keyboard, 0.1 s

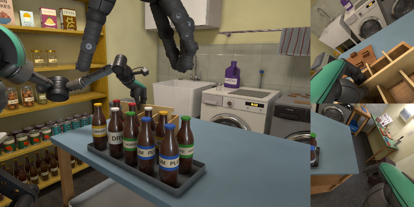R -27 13 261, 0 100 0, 97 0 25, 96, tips 15 -12 123, 21 106 124, 4 106 125, -13 107 122, -28 104 102. L -67 243 899, 4 100 2, -47 3 -88, 0, tips 15 -39 125, 24 -55 125, 7 -54 126, -10 -43 56, -22 -42 51. Base. Camera 368, 0 25 97, 100 -1 0

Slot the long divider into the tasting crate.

L> f8 x1
